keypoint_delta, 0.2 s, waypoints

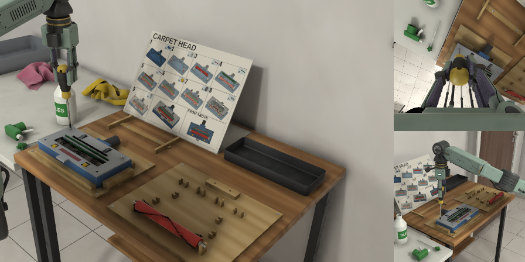R -356 491 1181, 0 100 0, 98 0 -20, 31. Base. Camera 706, 2 48 87, 100 -4 0

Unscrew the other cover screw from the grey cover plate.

R500501501511500478491500522 B500500500
